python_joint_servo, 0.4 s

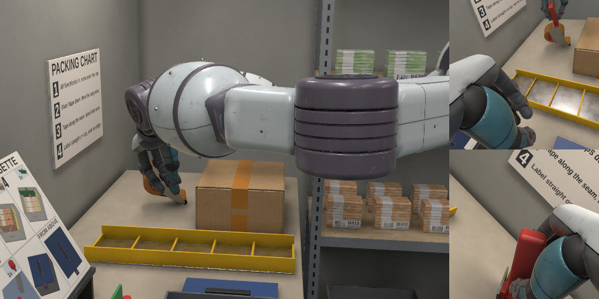R joints 71 26 -34 69 50 -72 -12, 922 -215 214, 7 -5 -100, 86 51 3, 17, tips 24 36 153, 31 73 154, 6 73 156. L joints 111 71 -102 108 109 -47 4, 638 278 285, -19 -29 -94, -85 52 1, 14, tips 21 -41 153, 30 -75 154, 6 -75 154. Torso joints 542. Base. Camera 107 1297 660, 36 -90 -25, -93 -37 1
right.servo_j([1.237, 0.452, -0.602, 1.207, 0.866, -1.260, -0.209])
right.gripper.move(0.017)
right.move_thumb(0.024, 0.036, 0.153)
right.move_index(0.031, 0.073, 0.154)
right.move_middle(0.006, 0.073, 0.156)
left.servo_j([1.937, 1.239, -1.780, 1.880, 1.899, -0.821, 0.077])
left.gripper.move(0.014)
left.move_thumb(0.021, -0.041, 0.153)
left.move_index(0.030, -0.075, 0.154)
left.move_middle(0.006, -0.075, 0.154)
torso.move(0.542)
base.move(0.000, 0.000, 0.000)

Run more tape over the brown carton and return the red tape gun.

right.servo_j([1.205, 0.447, -0.662, 1.178, 0.850, -1.233, -0.353])
right.gripper.move(0.001)
right.move_thumb(0.026, 0.062, 0.144)
right.move_index(0.029, 0.055, 0.147)
right.move_middle(0.007, 0.065, 0.152)
left.move_middle(0.006, -0.075, 0.155)
